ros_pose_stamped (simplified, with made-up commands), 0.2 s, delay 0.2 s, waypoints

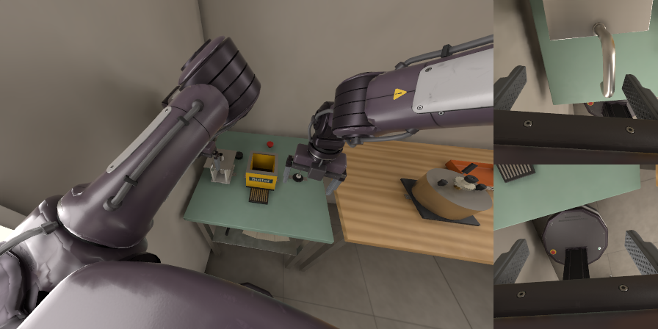R 442 -41 309, 0 0 -100, 0 -100 0, 110. L 504 351 181, 0 0 -100, 0 -100 0, 110. Base. Camera 130 28 696, 62 23 -75, 34 -94 0
right_pose: {position: {x: 0.4416, y: -0.0409, z: 0.3086}, orientation: {x: 1.000, y: 0.000, z: -0.001, w: 0.000}}
right_gripper: {position: 0.1100}
left_pose: {position: {x: 0.5044, y: 0.3508, z: 0.1811}, orientation: {x: 1.000, y: 0.001, z: -0.001, w: 0.000}}
left_gripper: {position: 0.1100}
base: {forward: 0.0000, left: 0.0000, turn_left: 0.000}

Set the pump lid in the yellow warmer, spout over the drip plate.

left_pose: {position: {x: 0.5163, y: 0.3461, z: 0.1872}, orientation: {x: 1.000, y: 0.001, z: -0.001, w: 0.000}}
